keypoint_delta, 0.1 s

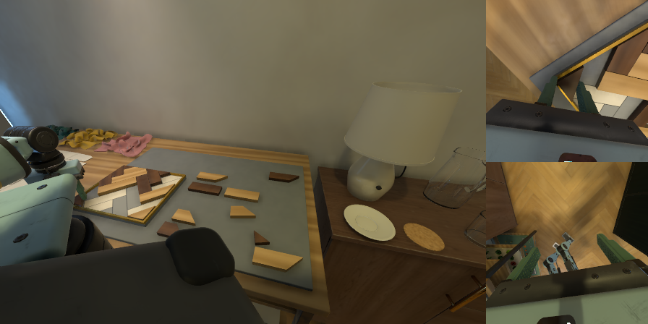R 364 299 -325, 1 100 0, 0 0 -100, 110. L -546 400 419, -1 100 1, 85 0 52, 38. Base. Head 55 32. Camera 447, 0 53 85, 100 0 0

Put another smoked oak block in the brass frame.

R500500500 L499501500468500480532500520 B500500500 E499500
